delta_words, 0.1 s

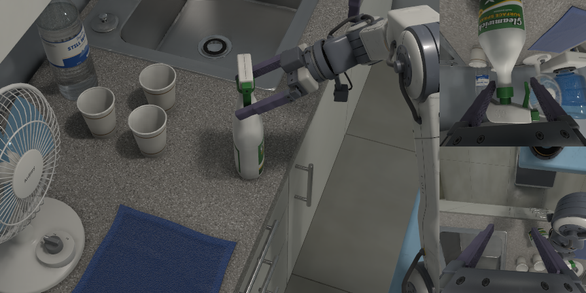R 191 844 989, 0 100 0, -38 0 -93, 80. L -19 957 877, -87 50 2, -2 0 -100, 74. Camera 2072, -5 78 62, 100 6 0

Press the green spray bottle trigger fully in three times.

L right 0 tipaway 0 open 5
